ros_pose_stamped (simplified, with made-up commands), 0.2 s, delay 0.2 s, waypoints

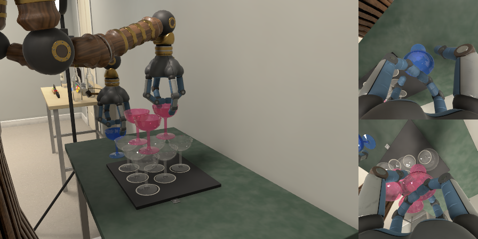R 503 -43 259, 0 0 -100, 0 -100 0, 82, tips 0 -50 178, 8 0 149, 0 51 180, -8 0 148. L 392 233 129, 0 0 -100, -13 99 0, 116, tips 0 68 179, 8 0 148, 0 -68 179, -8 0 149. Base. Camera 78 -973 486, 44 86 -26, 89 -46 -1
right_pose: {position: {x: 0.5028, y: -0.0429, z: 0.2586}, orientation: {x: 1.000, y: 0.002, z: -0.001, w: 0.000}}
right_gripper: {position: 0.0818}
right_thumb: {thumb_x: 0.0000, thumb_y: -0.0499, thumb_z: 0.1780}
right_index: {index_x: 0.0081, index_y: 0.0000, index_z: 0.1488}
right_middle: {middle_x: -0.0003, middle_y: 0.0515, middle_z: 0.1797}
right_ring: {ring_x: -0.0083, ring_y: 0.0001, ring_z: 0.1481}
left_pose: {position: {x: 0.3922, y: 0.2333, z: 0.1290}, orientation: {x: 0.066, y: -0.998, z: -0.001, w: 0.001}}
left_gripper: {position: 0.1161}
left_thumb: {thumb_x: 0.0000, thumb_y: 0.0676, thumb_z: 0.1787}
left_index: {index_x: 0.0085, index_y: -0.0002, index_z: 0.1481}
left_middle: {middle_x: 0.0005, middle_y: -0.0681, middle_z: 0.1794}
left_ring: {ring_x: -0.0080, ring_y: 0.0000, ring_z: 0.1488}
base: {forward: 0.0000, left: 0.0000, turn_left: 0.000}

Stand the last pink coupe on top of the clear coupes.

right_pose: {position: {x: 0.5039, y: -0.0433, z: 0.2379}, orientation: {x: 1.000, y: 0.008, z: 0.001, w: 0.000}}
right_gripper: {position: 0.0672}
right_thumb: {thumb_x: 0.0000, thumb_y: -0.0398, thumb_z: 0.1749}
right_index: {index_x: 0.0011, index_y: 0.0000, index_z: 0.1428}
right_middle: {middle_x: -0.0003, middle_y: 0.0386, middle_z: 0.1764}
right_ring: {ring_x: -0.0029, ring_y: 0.0001, ring_z: 0.1427}
left_pose: {position: {x: 0.3917, y: 0.2328, z: 0.1113}, orientation: {x: 0.068, y: -0.998, z: -0.002, w: 0.000}}
left_gripper: {position: 0.1164}
left_index: {index_x: 0.0015, index_y: -0.0002, index_z: 0.1423}
left_middle: {middle_x: 0.0005, middle_y: -0.0678, middle_z: 0.1794}
left_ring: {ring_x: -0.0001, ring_y: 0.0000, ring_z: 0.1423}
base: {forward: 0.0004, left: 0.0000, turn_left: 0.000}
